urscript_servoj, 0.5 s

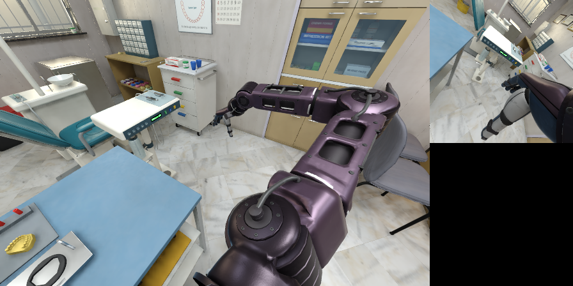R joints 59 112 -67 106 88 -45 18, 346 -526 238, 0 1 -100, 95 -30 0, 81, tips 13 -10 103, 18 89 104, 3 90 105, -11 90 102, -24 88 86. Torso joints 706. Base. Head -57 41. Camera 93 -76 615, 41 -63 -66, -84 -54 0
servoj([1.0322, 1.9612, -1.1746, 1.8579, 1.5405, -0.7885, 0.3177])
rq_move(0)
set_thumb([0.013, -0.010, 0.103])
set_index([0.018, 0.089, 0.104])
set_middle([0.003, 0.090, 0.105])
set_ring([-0.011, 0.090, 0.102])
set_little([-0.024, 0.088, 0.086])
set_torso([0.706])
set_base([0.000, 0.000, 0.0000])
set_head([-0.9995, 0.7202])

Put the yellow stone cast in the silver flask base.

servoj([1.0316, 1.9626, -1.1711, 1.8647, 1.5349, -0.7912, 0.3255])
set_base([0.029, 0.046, 0.1760])
